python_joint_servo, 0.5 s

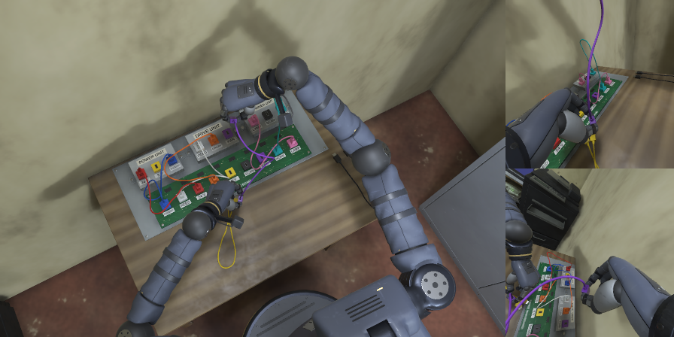R joints 93 11 -43 57 82 -89 -22, 641 -16 392, 7 13 -99, 40 90 15, 5, tips 15 32 124, 16 58 125, 6 45 62, -10 43 56, -22 42 51. L joints 60 42 -62 110 70 -52 32, 518 29 131, -11 -42 -90, -81 56 -16, 3, tips 15 -34 124, 16 -59 125, 6 -45 63, -10 -42 56, -22 -42 51. Torso joints 662. Base. Camera 152 223 1489, 30 -19 -94, -47 -88 3
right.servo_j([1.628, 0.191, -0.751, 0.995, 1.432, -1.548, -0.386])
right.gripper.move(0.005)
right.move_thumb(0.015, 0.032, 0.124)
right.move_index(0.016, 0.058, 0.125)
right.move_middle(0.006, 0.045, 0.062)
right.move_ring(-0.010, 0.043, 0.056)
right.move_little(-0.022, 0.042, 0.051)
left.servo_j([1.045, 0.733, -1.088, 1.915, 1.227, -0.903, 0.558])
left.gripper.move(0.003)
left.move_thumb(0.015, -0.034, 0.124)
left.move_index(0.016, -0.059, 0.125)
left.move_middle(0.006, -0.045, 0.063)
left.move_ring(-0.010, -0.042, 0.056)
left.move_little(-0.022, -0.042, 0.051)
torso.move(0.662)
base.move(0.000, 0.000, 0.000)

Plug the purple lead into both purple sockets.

right.servo_j([1.577, 0.192, -0.774, 0.895, 1.361, -1.466, -0.138])
right.gripper.move(0.000)
right.move_thumb(0.017, 0.048, 0.119)
right.move_index(0.018, 0.043, 0.119)
right.move_little(-0.021, 0.042, 0.051)
left.servo_j([1.005, 0.748, -1.057, 1.933, 1.096, -0.873, 0.733])
left.gripper.move(0.000)
left.move_thumb(0.020, -0.068, 0.107)
left.move_index(0.023, -0.025, 0.106)
